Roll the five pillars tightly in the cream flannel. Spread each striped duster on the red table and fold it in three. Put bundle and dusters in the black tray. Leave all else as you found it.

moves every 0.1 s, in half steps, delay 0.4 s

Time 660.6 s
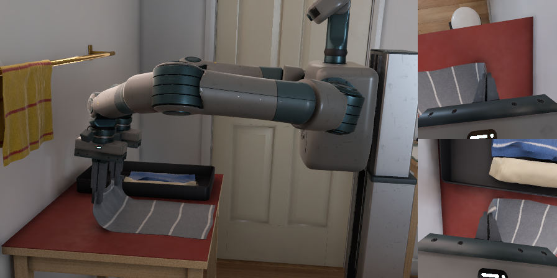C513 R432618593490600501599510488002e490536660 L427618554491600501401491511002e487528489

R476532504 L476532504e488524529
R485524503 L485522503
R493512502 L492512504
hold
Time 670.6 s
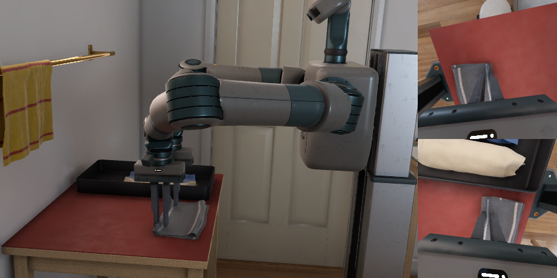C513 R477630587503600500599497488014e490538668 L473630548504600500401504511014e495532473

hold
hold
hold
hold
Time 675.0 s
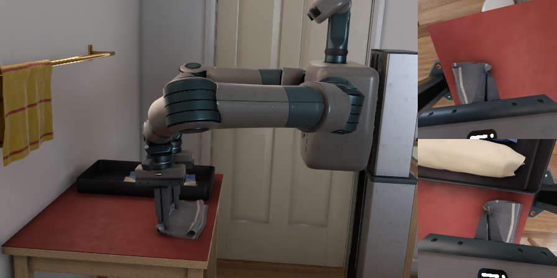C513 R479633588507600498599493488004e490542669 L475633550507600500401507511004e494534475

hold
hold
R506496505 L505494496
R508488506502500501500 L508486496499500502500
R509474505503500502500 L510472497
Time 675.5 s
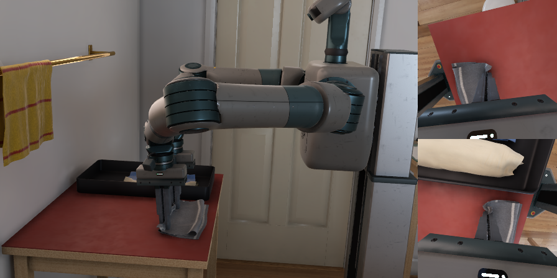C513 R480633588507600498599493488004e490542669 L475633550507600500401507511004e494534475

R512460504502500504500 L511458499499500504500
R512448501501500506500 L513446500499500507500
R512440501501500506500 L513440500
R512438501501500506500 L510436500501500506500
R509436502501500506500 L507436501499500504500
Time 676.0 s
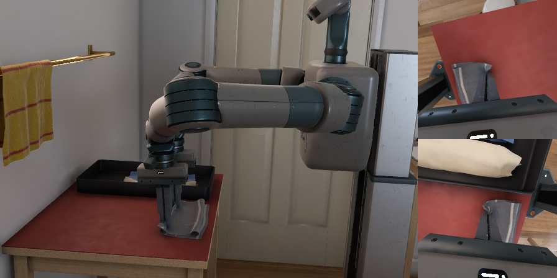C513 R481631588506600499599494488003e490539670 L476631550507600500401507511004e495533474

R504434501 L504434501499500504500e511462496
R503434502502498504500e507454501 L505434504e508458499
R501432506e507454501 L505432504500498503500
R498430506500494503500e509452505 L505430506500494503500
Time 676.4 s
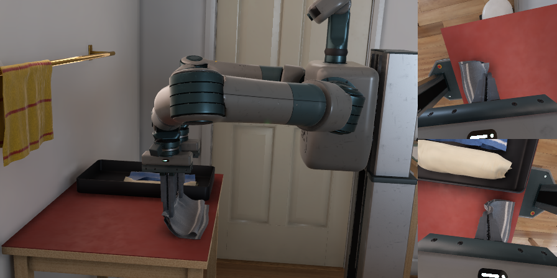C513 R482622588503600499599497488003e491534670 L478622550504600500401504511004e497529472

R495430509500492503500e508462509 L504430508500492503500
R490432513500488503500e509464512 L504432511499490502500
R489438517502488501500 L506438515499488502500
R484446521500486500500 L505444519499484502500
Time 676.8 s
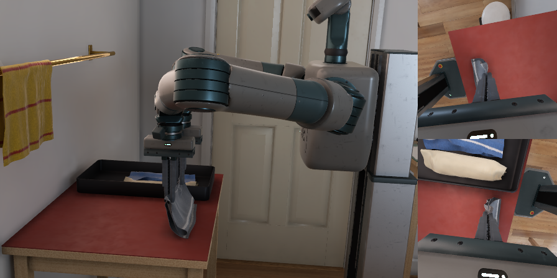C513 R483610588501600500599499489003e492525671 L478610550501600500401501511004e500521471

R482452529500482500500 L508450529500480500500
R479456540500478500500 L508454539500478500500
R475460552500474500500 L510460553500474500500
R471464561500470500500 L511464564500470500500
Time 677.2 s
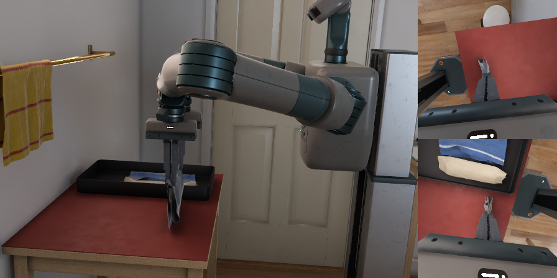C513 R481601590499600500600501494003e494520673 L479600551500600500400500506004e501516471

R469470567500466500500 L512470573500466500500
R467476568502466501500 L512476575500464500500
R466484567502464501500e515504549 L513484578500464500500e471470574
R464488566502462501500e515506547 L513490581502464501500
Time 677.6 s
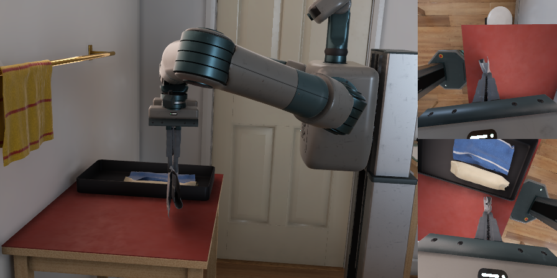C513 R477593595500600500600500506004e495517678 L480593557500600500400500494004e499511476

R463492567502460501500e515510547 L514492584502462501500
R462494569500460500500e515514547 L511494590502458501500
R462496569500458500500 L512494595500456500500
R462494569500456500500 L513496598500454500500
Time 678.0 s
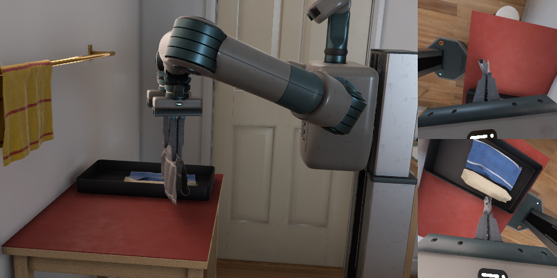C513 R471589607500600500596500528003e498517689 L482589570500600499404500471004e493504490

R460494568502454501500 L512496603500454500500
R461496566502454501500 L510496604502454501500e482484605
R464496566502454501500 L509496606502456501500e487484609
R467498566502456501500 L509498606502456501500e491486607
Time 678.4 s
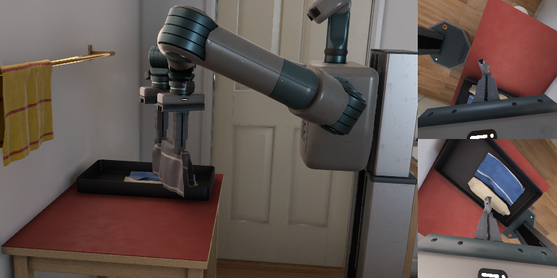C513 R464588619500600500587500550003e501520697 L483588585500600499414500449004e489500506

R469498562502458501500 L506498606502458501500e494492606
R472500562500458500500 L505500605502458501500e496496606
R472500562500458500500 L502500608502458501500e500500608
R473502565500458500500 L502502612502458501500e503504611
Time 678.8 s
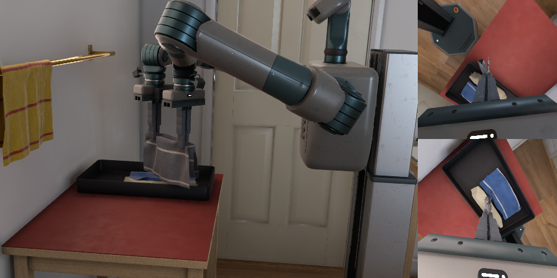C513 R459588628500600500573500568003e503521701 L484587600500600499428499431004e487497519

R475504564500458503500 L500506614502458501500e506508613
R477506563500460503500 L500508614502460501500e510512611
R481508561502462501500 L500510608502462501500e512516608
R483510558500464500500 L499510603502464501500e514522602
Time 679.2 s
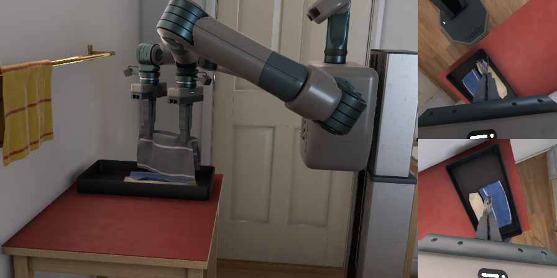C513 R453588639500600500554500584003e505523707 L485587618500600499446499416004e487496537

R488512551500468500500 L497512592502470501500e514524589
R490514545502474501500 L499514580502474501500e514526579
R492518539502480501500 L499520567502480501500e511528567
R497524533502484501500 L502526557502484501500e509532557
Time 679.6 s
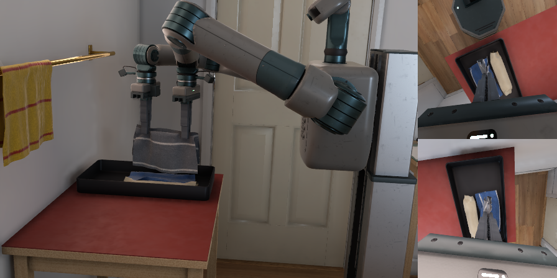C513 R449589650499600500533500594003e508526712 L485589637500600499468499405004e489497556

R498530529500488500500 L500532546502488501500e506532548
R500534523500490500500 L500534536502490501500
R502532517 L502530524
R501524511 L503524515502496501500
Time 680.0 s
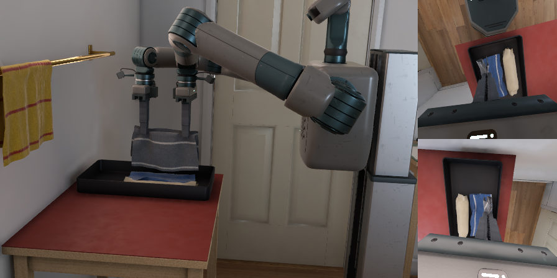C513 R447592658499600500517500598003e510528716 L484592652500600499483499401004e491500571

R502514504500498500500 L502514507
R502506501
hold
hold
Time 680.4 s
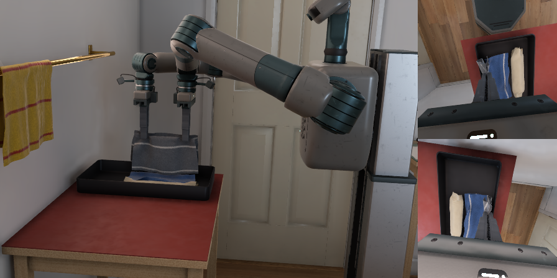C513 R447597663500600500511500599003e512531718 L484597659500600499489499401004e492505578

hold
hold
hold
R504498495 L502498497
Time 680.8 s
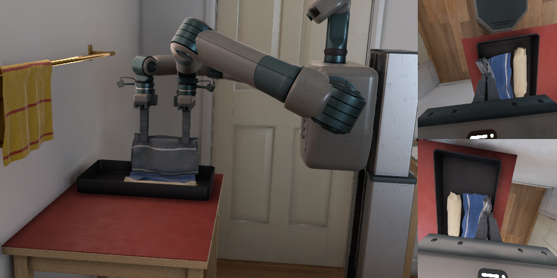C513 R446599664500600499510501599003e512532719 L484599660500600500490500400004e492506579

R503498492 L502498494
hold
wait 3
R503502502 L503502502
R502506507 L504508508
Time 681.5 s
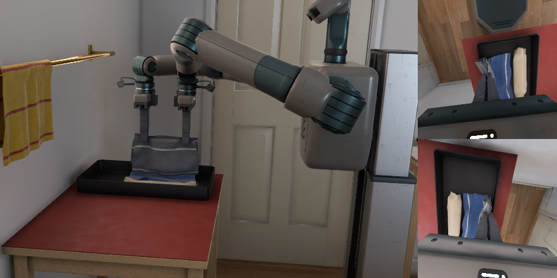C513 R447599663500600499510501599003e512532719 L484599659500600500490500401004e492506579

R503514512 L503516512
R503522515 L505522514
R503528512 L503528512
R502530507 L504532505
R502532494 L502532494
